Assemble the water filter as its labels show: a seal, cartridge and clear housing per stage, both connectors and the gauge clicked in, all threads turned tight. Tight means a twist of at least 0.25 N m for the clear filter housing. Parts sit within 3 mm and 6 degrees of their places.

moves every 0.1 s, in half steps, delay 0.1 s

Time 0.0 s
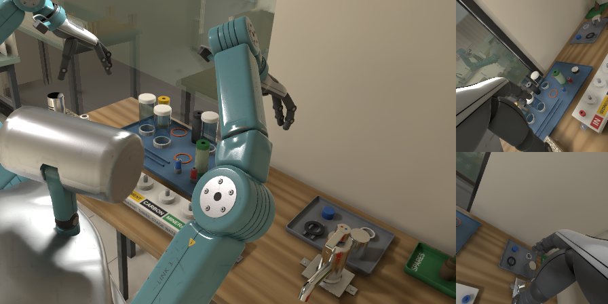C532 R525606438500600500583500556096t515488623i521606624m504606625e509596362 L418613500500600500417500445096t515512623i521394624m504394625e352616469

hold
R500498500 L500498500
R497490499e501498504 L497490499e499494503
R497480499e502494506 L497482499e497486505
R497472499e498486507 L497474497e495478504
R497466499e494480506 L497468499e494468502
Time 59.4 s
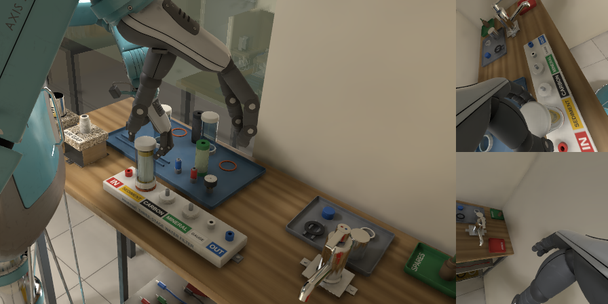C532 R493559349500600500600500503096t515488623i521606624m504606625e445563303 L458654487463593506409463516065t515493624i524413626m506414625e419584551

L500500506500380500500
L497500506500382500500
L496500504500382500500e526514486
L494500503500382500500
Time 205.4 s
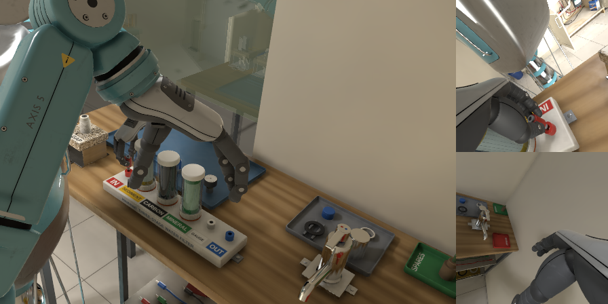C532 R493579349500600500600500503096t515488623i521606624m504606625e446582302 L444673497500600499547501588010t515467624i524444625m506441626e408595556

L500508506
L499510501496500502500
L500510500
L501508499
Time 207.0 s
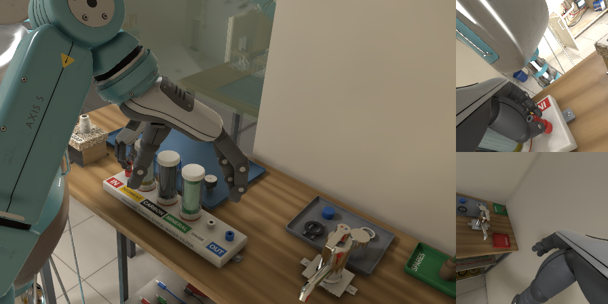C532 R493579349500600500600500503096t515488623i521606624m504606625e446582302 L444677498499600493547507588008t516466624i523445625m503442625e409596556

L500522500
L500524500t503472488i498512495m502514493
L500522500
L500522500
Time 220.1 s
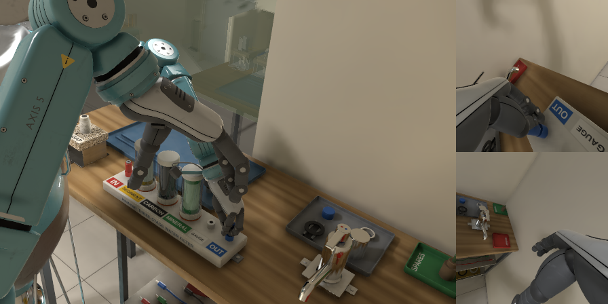C532 R493579349500600500600500503096t515488623i521606624m504606625e446582302 L515678437509600500434506575000t515451620i524455624m510446626e462607515

L505506510
L505512510i495512494
L505516510
L505516510t503483491
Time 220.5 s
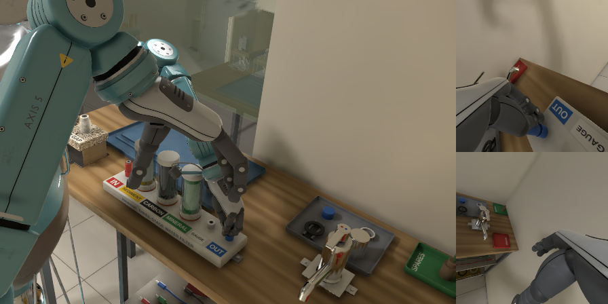C532 R492579349500600500600500503096t515488623i521606624m504606625e446582302 L515678437509600500434506575000t515451621i524454624m510446626e462607515

L503516511
L503518511e501500499
L503518511
L506516511
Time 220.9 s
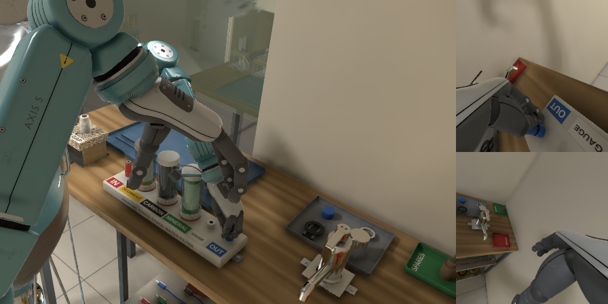C532 R492579349500600500600500503096t515488623i521606624m504606625e446582302 L515681437509600499434507575000t515451621i524454624m509446626e462608515

L505520513
L505520513
L505520513
L505518513
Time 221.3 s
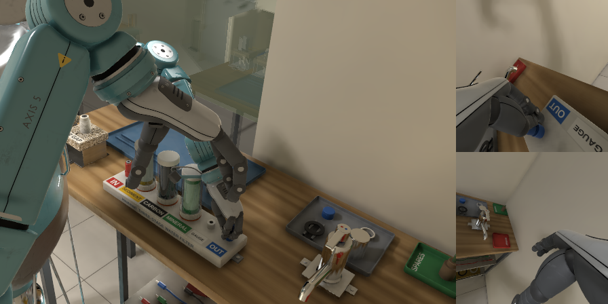C532 R492579349500600500600500503096t515488623i521606624m504606625e446582302 L515681437510599499434507575000t515451621i524455624m509447626e462608515

L503512514
L503508514
L505504513
L505498513
L505494513
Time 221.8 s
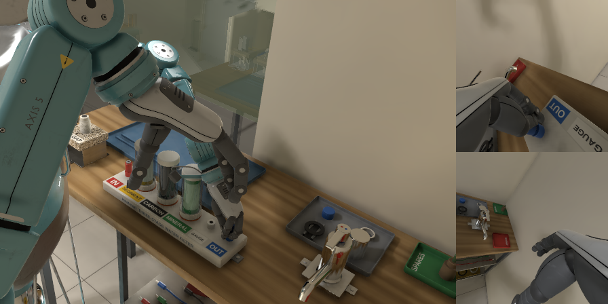C532 R493579348500600500600500503096t515488623i521606624m504606625e447582302 L515681437509600499434507575000t515451621i524455624m509446626e462608515

L506490511
L506490511
hold
hold
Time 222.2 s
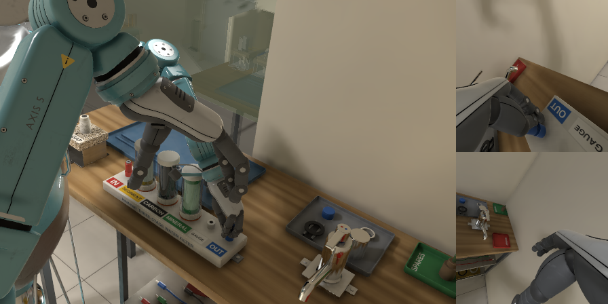C532 R493579349500600500600500503096t515488623i521606624m504606625e447582302 L515679437509600500434506575000t515451621i524455624m509446627e462607515

L505496510
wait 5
L500498503t503485492i496510495m496515491
L496498496t502500499i500498500m497504495
L494496492t501522503i502480502m499488498
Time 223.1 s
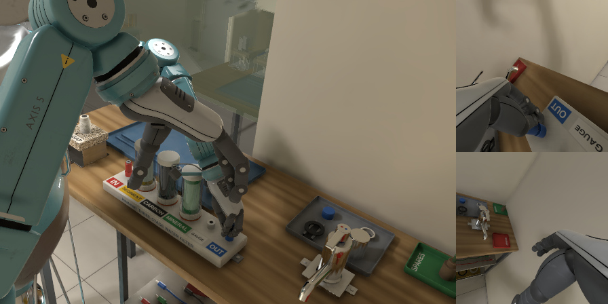C532 R493579349500600500600500503096t515488623i521606624m504606625e447582302 L515679437509600500434506575000t514451621i523454624m509446627e462607515

L494492492500500503500t502532504i502469502m499479499
L495484493500500506500t502531504i502476501m500479500
L500474497499500507500i499484499m499487500
L503466503499500507500t500507500
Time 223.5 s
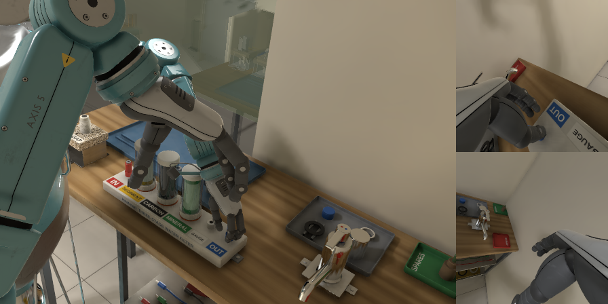C532 R493579349500600500600500503096t515488623i521606624m504606625e447582302 L514677436507600500433504574034t515477624i524429626m508428625e463606515

L507462507499500507500i499496500m499498500
L512466514499500507500
L515476519500500506500
L513488518
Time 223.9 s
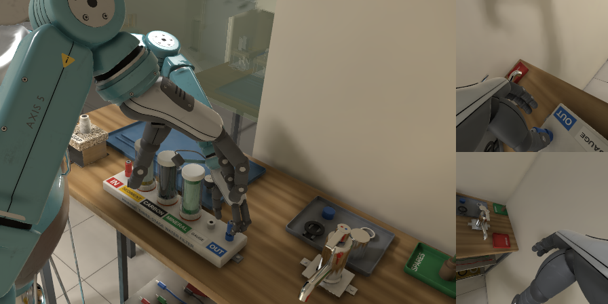C532 R493579349500600500600500503096t515488623i521606624m504606625e447582302 L515670437502600499433502574046t515484624i524423625m507423625e463600515

L510496512500500503500
L505500507
hold
hold
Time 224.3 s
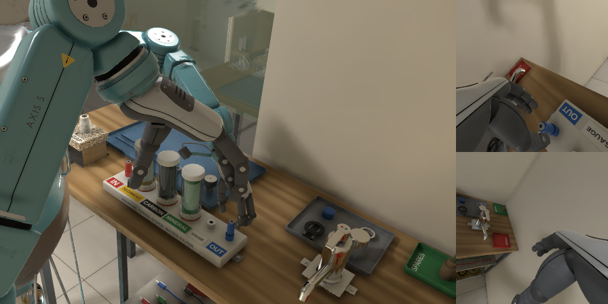C532 R493579349500600500600500503096t515488623i521606624m504606625e447582302 L517669440500600500433500574047t515484624i524423625m506423625e463599516

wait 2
L503506503t500497500i500503500m500502500
L506514503t500494500i500505500m500505500
L504520501i500505500
L501524501t500496500i500505500m500504500e503506494
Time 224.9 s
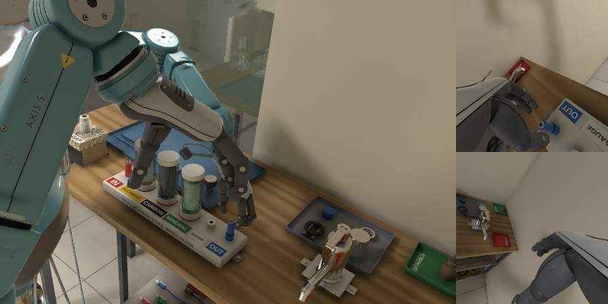C532 R493579349500600500600500503096t515488623i521606624m504606625e447582302 L517670440500600500433500574042t515481624i524425625m506424625e463600516

L500524500t500497500i500505500m500504500
L500522500t500497500i500505500m500504500
L500518500t500497500i500505500m500504500
L500512500t500497500i500505500m500504500
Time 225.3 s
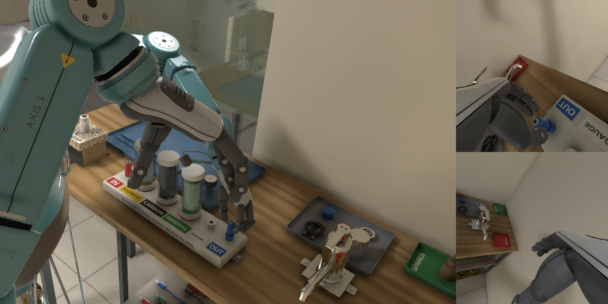C532 R493579349500600500600500503096t515488623i521606624m504606625e447582302 L517675440500600500433500574032t515477624i524431625m506430625e463602515

Lt500496500i500505500m500504500
Li500505500m500504500
Lt500496500i500505500m500504500
Lt500496500i500505500m500504500
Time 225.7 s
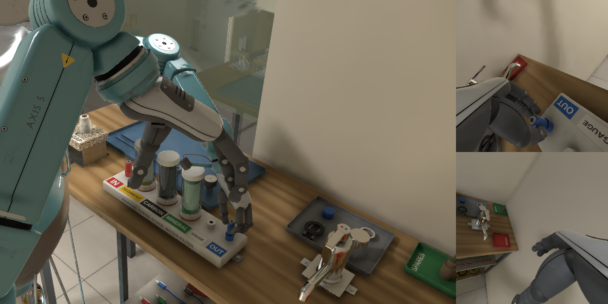C532 R493579349500600500600500503096t515488623i521606624m504606625e447582302 L517676440500600500433500574022t515473624i524437626m506435625e463603514

Lt500496500i500506500m500504500
Lt500496500i500506500m500505500
Lt500501500i500501499m500505500
Li500500499m500505500
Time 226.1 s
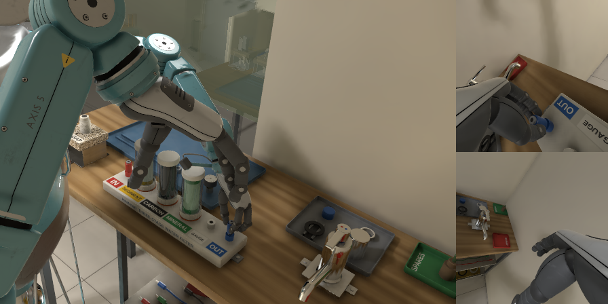C532 R493579349500600500600500503096t515488623i521606624m504606625e447582302 L517676440500600500433500574014t515470624i524442626m506440625e463603514

Lt500493498i499505498m500502499
Lt501482495i498510497m500505497
Lt502477493i498512497m499507496
L500500503i498511496m499508496
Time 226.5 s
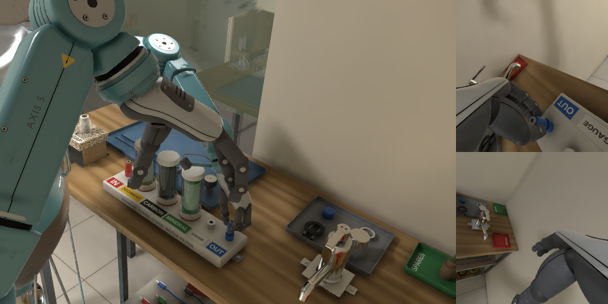C532 R493579349500600500600500503096t515488623i521606624m504606625e447582302 L518676440500600500433500574013t515470624i524444625m506442625e463603514

Lt502480493i497512496
hold
Lm500509495
Lt502479492i497513495m500510495
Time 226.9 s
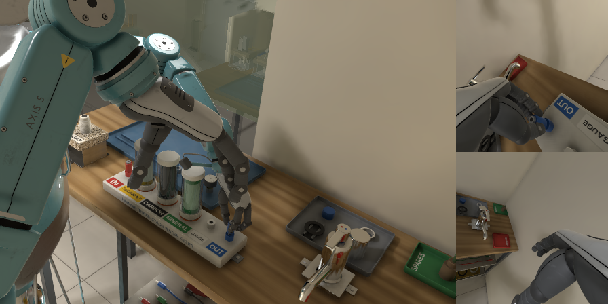C532 R493579349500600500600500503096t515488623i521606624m504606625e447582302 L517676440500600499433500574010t515468624i524444626m506441625e463603515

Lt503476491i497514494m500512494
L500504500507500498500t503474489i496516493m499513493
L497508494515500495500
L495512493520500494500
L497516497
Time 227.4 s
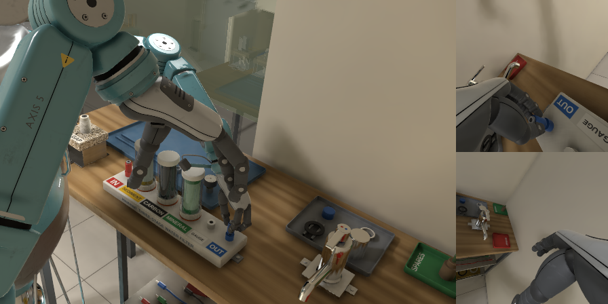C532 R493579349500600500600500503096t515488623i521606624m504606625e447582302 L517676440502600504433498574009t515467624i523445626m505442625e464602513

L499518501
L500522503
L500526506
L500530506
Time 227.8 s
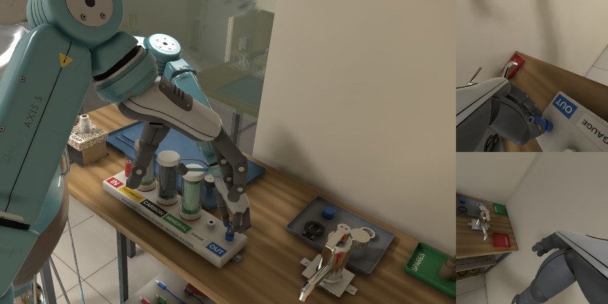C532 R492579349500600500600500503096t515488623i521606624m504606625e447582302 L517677439504600509433496574009t515467624i523445626m505442624e465602511

L500532506
hold
L500522506t503473489m501511495
L500516506
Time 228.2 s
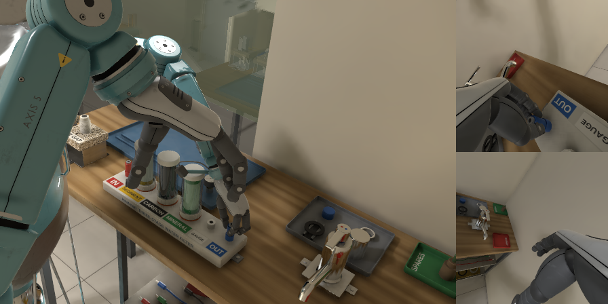C532 R492579349500600500600500503096t515488623i521606624m504606625e447582302 L517678439504600509433496574009t515468624i523446625m505443624e465603511

L500512506
L499508504
L499502504
L499498504
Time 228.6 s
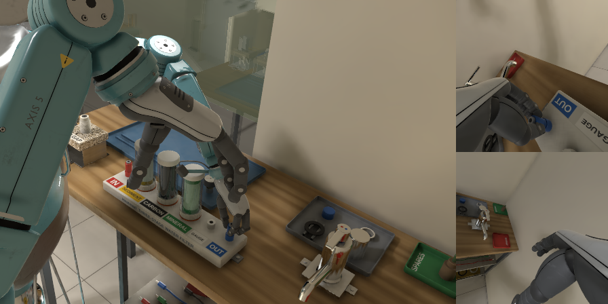C532 R493579349500600500600500503096t515488623i521606624m504606625e447582302 L517678439504600509433496574010t515468624i523445625m507442624e465603511

hold
L500498503
hold
hold
L500496503
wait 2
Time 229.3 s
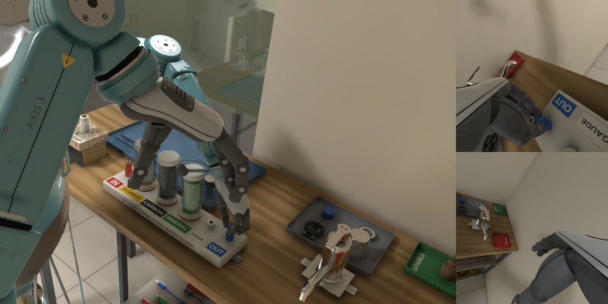C532 R493579349500600500600500503096t515488623i521606624m504606625e447582302 L517678440503600509433495574010t515467624i523445626m507441625e465603511

L500494503
L500492503
Lt503474490m498513493
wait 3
L501492501
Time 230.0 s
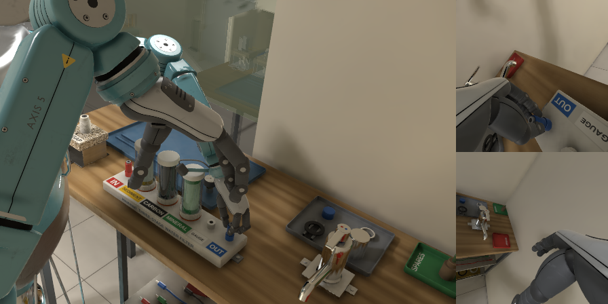C532 R493579349500600500600500503096t515488623i521606624m504606625e447582302 L517678440503600509433495574009t515467624i523444626m505441625e465602512

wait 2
L501496501t501487496i499508497m501507497
L501500501t500499500i500501500m500501500
Lt500501500i500499500m500499500
L499496501t500501500i499498500m499498500
L500480500t500501499i499498499m500498499
L501456501t500502499i499498499m500498499e500468506
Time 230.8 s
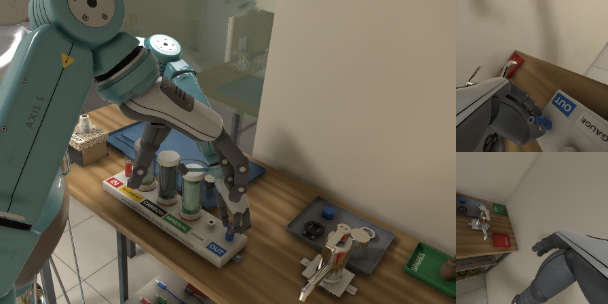C532 R493579349500600500600500503096t515488623i521606624m504606625e447582302 L517677440503600509433495574014t515469624i524441626m504439625e465602512

L499428507500504500500t500508500i500489499m500492500
L495410514500510500500t500513501i500483500m501486501
L490408532499520501500t500517501i500481500m501483501
L487414550497532503500t500517500i500483500m501483500
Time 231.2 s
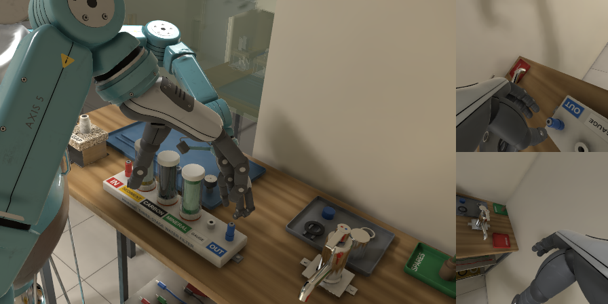C532 R493579349500600500600500503096t515488623i521606624m504606625e446582302 L517662442504600509437495577035t515478624i523429626m505428625e464594515

L483428569496544502500t500510500m501490500
L479440582496552502500t500505500
L477460593496558504500i501498500
L476476597497562506500m500499500
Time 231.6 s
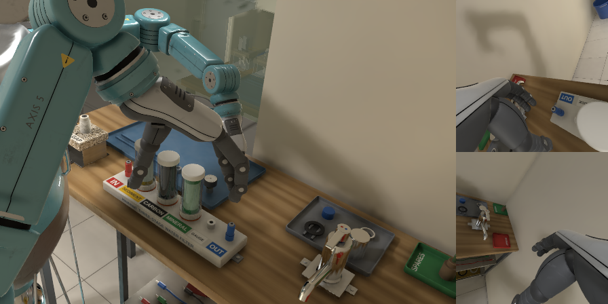C532 R493579349500600500600500503096t515488623i521606624m504606625e446582302 L513647457505600505465497593061t515491624i523415625m506416626e456590527

L474496599497566506500
L474512599497566506500e486518515
L477534596497562506500e496520504
L478552589500556506500e503524497
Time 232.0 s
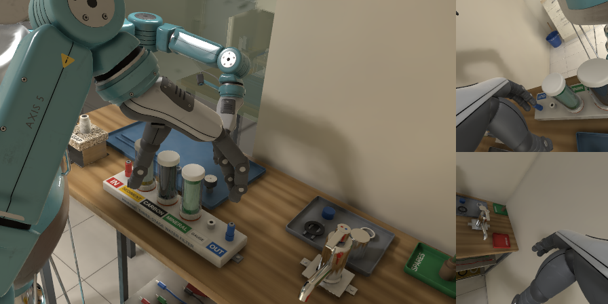C532 R493579349500600500600500503096t515488623i521606624m504606625e446582302 L508646475504600502505498600061t515491624i524415625m506415626e450594534

L481572574500548506500e505532491
L484584562500538506500e511536485
L489592544502528504500e513540480
L494592527501518501500e510540480
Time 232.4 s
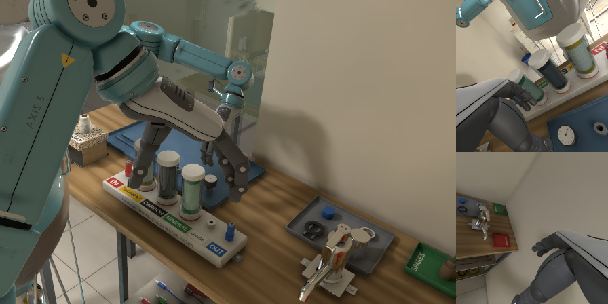C532 R493579349500600500600500503096t515488623i521606624m504606625e447582302 L504662492500600499541501591061t515491624i524415625m506415626e451600533

L496576513501510501500
L497554506
L499528501
L499510501501500499500
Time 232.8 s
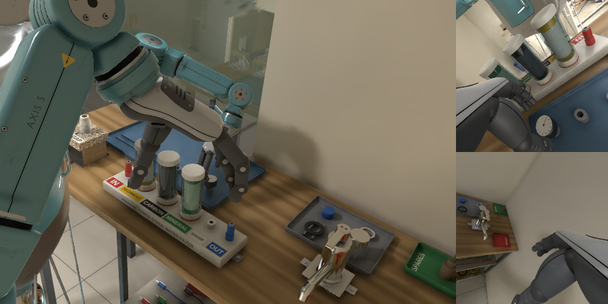C532 R493579349500600500600500503096t515488623i521606624m504606625e447582302 L503676494499600500547501588061t515491624i524415625m506415626e453607529

hold
hold
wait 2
L501500499
hold
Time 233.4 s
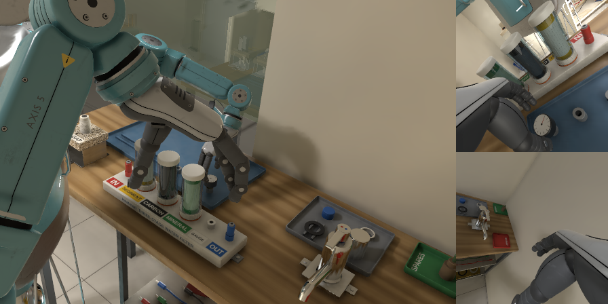C532 R493579349500600500600500503096t515488623i521606624m504606625e447582302 L503676494500600500547500588061t515491624i524415625m506415626e453608529

L501498499
hold
hold
hold
L500514500t500495500i500505500m500505500
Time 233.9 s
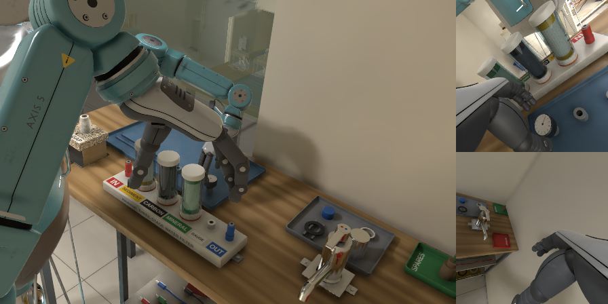C532 R493579349500600500600500503096t515488623i521606624m504606625e447582302 L503676494500600500547500588061t515491624i524415625m506415626e453608529

L500526500
L500532500t500495500i500505500m500505500
L500528500t500496500i500505500m500505500
L500520500t500496500i500505500m500505500
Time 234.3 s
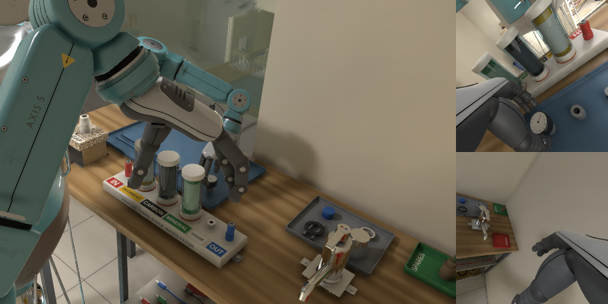C532 R493579349500600500600500503096t515488623i521606624m504606625e447582302 L503680494500600500547500588053t515487624i524420626m506420626e453610527

L500512500t500496500i500505500m500505500
Lt500496500i500505500m500505500
Lt500496500i500506500m500505500
Lt500496500i500506500m500506500
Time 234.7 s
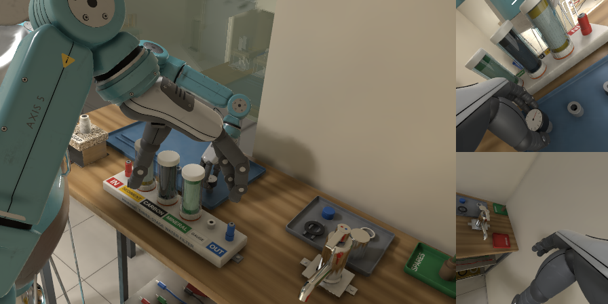C532 R493579349500600500600500503096t515488623i521606624m504606625e447582302 L503683494500600500547500588042t515483624i524426626m506426626e454612526

Lt500496500i500506500m500506500
Lt499500500i500506500m500501500
Lt500493499i499503499m500503499
Lt501481496i498508498m500508497
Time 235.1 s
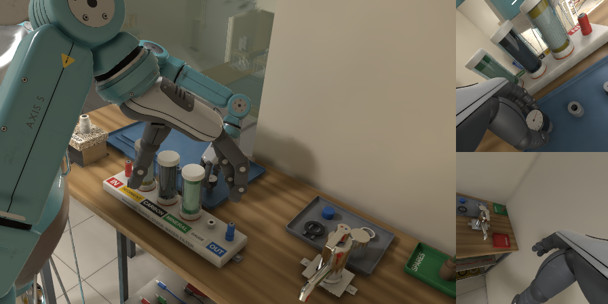C532 R493579349500600500600500503096t515488623i521606624m504606625e447582302 L503683494500600500547500588035t515481625i524431626m506430626e454612526

Lt503470491i498513496m500514495
Lt503469490i498515495m500515494
L500488500t503468490i498517495m499517494
L500470500t503469490
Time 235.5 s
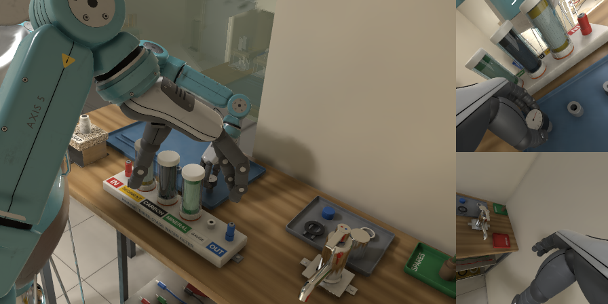C532 R493579349500600500600500503096t515488623i521606624m504606625e447582302 L503683494500600500547500588032t515478624i524431625m506430626e454612526

L501446496
L501426487e496460516
L502412474e499454513
L501406460e502456507
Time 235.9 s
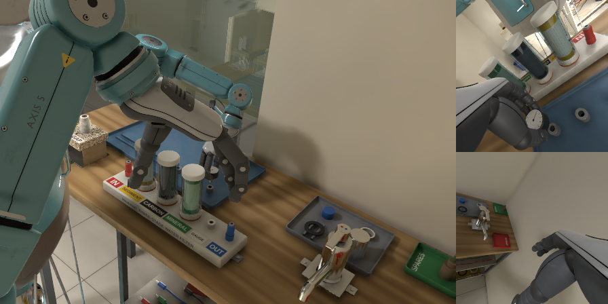C532 R493579349500600500600500503096t515488623i521606624m504606625e447582302 L503673493500600500547500588032t515478624i524432625m505431626e453607529

L502406448e507460498
L503408440e511460491
L503412435e515464484
L503416429e523466475
